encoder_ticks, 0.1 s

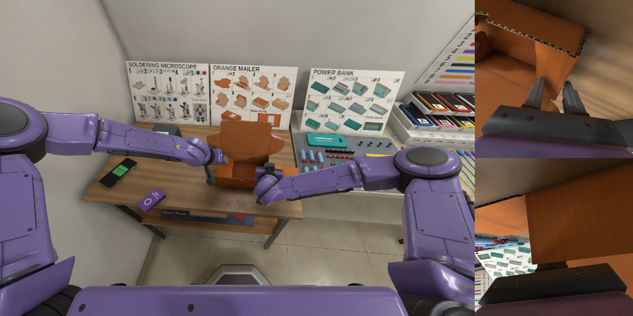R joints 93 35 59 122 -129 -100 147, 525 -126 872, 82 -15 -55, 18 98 -1, 2. L joints 120 27 41 110 -104 -32 105, 548 70 882, 47 -30 -83, 9 95 -29, 37. Torso joints 727. Base. Head 0 52. Camera 124 0 1436, 62 0 -78, 0 -100 0
3107,2446,2720,3431,581,909,3721,2,3419,2352,2509,3303,860,1687,3247,37,727,0,0,2048,2048,2635

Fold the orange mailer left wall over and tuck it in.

3104,2444,2717,3429,569,911,3723,0,3426,2249,2501,3294,840,1544,3357,34,726,0,0,2048,2049,2635
